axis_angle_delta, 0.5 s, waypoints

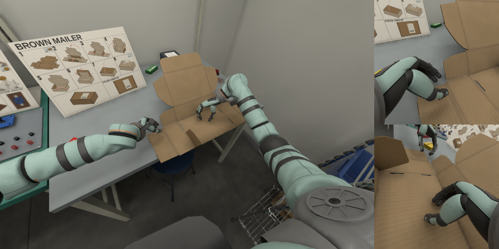R 531 -306 819, -30 15 -94, 56 82 -5, 31, tips 13 18 104, 18 61 105, 3 61 105. L 534 -78 836, 4 -70 -71, -98 -18 12, 27, tips 13 -20 105, 18 -59 106, 4 -59 105. Base. Head -22 40. Camera 171 -31 1297, 57 -29 -77, -37 -93 8

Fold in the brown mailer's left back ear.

right position: 0.1 0.0 -0.9; rotation: -0.42 0.91 -0.04 1.0; gripper: 4.1; thumb: 0.0 0.0 0.0; index: 0.0 0.0 0.0; middle: -0.3 2.0 0.4
left position: 0.2 -5.4 0.1; rotation: 0.99 0.09 -0.12 1.6; gripper: 2.7; thumb: 0.0 0.1 0.0; index: 0.0 0.0 0.0; middle: 0.0 0.1 0.0
